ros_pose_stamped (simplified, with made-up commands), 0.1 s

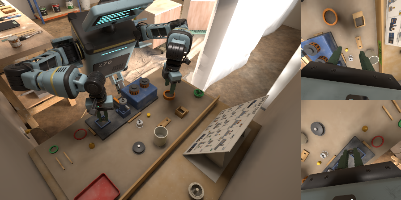R 527 -252 169, 9 -4 -100, -40 -92 0, 17. L 578 98 235, 1 0 -100, 95 -31 1, 54. Base. Camera 1027 -373 835, -53 42 -74, 57 82 5
right_pose: {position: {x: 0.5274, y: -0.2518, z: 0.1694}, orientation: {x: 0.978, y: -0.204, z: 0.048, w: 0.011}}
right_gripper: {position: 0.0169}
left_pose: {position: {x: 0.5777, y: 0.0984, z: 0.2350}, orientation: {x: 0.809, y: 0.587, z: 0.004, w: 0.002}}
left_gripper: {position: 0.0544}
base: {forward: 0.0000, left: 0.0000, turn_left: 0.000}

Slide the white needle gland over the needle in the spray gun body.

right_pose: {position: {x: 0.5084, y: -0.2099, z: 0.1891}, orientation: {x: 0.991, y: -0.124, z: 0.046, w: 0.006}}
right_gripper: {position: 0.0155}
left_pose: {position: {x: 0.5776, y: 0.0980, z: 0.2353}, orientation: {x: 0.809, y: 0.587, z: 0.004, w: 0.002}}
base: {forward: -0.0001, left: 0.0000, turn_left: 0.000}
